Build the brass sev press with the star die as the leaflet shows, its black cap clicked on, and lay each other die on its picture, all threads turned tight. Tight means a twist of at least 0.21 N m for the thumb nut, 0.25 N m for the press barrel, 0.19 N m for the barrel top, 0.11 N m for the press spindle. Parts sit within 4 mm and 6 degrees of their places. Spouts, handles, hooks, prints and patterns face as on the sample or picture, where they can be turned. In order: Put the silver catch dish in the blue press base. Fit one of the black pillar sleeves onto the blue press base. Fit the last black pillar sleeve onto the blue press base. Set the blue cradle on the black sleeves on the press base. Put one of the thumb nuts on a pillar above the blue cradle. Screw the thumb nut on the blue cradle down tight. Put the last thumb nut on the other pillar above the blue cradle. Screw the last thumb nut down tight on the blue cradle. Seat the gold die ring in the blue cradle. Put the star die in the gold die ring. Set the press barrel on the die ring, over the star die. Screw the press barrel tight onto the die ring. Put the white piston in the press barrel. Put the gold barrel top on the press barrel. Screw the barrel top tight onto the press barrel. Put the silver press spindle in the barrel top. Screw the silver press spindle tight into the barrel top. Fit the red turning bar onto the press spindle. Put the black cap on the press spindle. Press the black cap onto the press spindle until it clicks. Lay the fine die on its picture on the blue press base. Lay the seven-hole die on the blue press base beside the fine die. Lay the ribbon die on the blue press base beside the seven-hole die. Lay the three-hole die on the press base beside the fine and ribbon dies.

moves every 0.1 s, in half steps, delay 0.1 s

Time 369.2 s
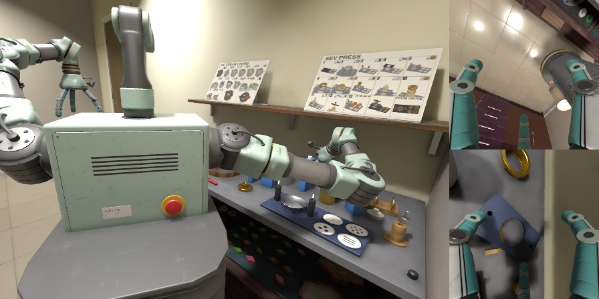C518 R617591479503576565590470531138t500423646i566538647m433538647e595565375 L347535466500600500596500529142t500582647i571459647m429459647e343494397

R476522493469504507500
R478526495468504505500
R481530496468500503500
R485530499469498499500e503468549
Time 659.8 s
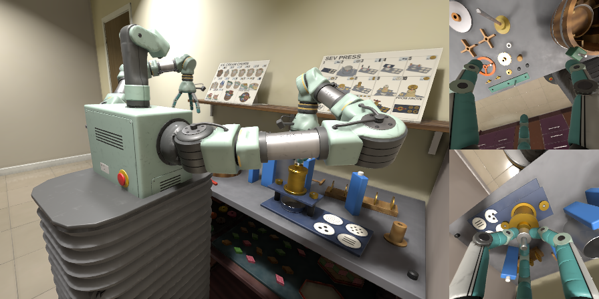C518 R567559412500600501526499597020t500481646i515509646m486509645e575527348 L450536537500600500580500441142t500582647i571459647m429459647e388493508

R500506498500510500500
hold
hold
R500502498t500508497i489494495m510494496
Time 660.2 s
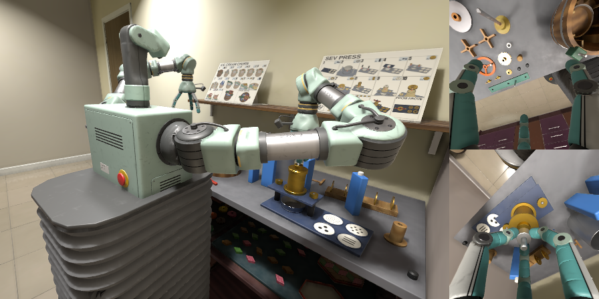C518 R567559412500600501539499592020t500481646i515509646m486509645e576528348 L450536537500600500580500441142t500582647i571459647m429459647e388493508

R500498498498494500500t500503499i496498499m503498499
R500496498498470500500t500499500i501500500m499500500
R500496498500440500500t500498500i502501500m498501500
R498496498500402500500t500497500i503501500m497502500
R497496497500376500500
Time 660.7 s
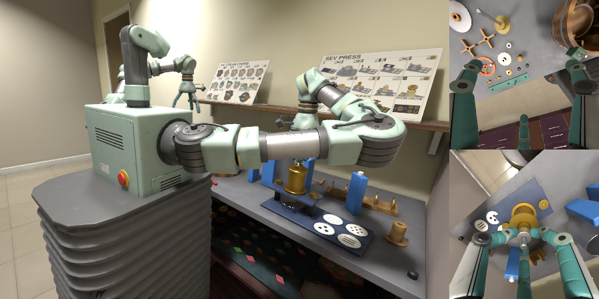C518 R567559412500600500531500595023t500479646i517510646m484509646e575527348 L450536537500600500580500441142t500582647i571459647m429459647e387493508

R498496498500360500500
R498496498500356500500
R498498498500354500500i501501500m498501500
R498496498502354500500t500499500i502501500m498501500
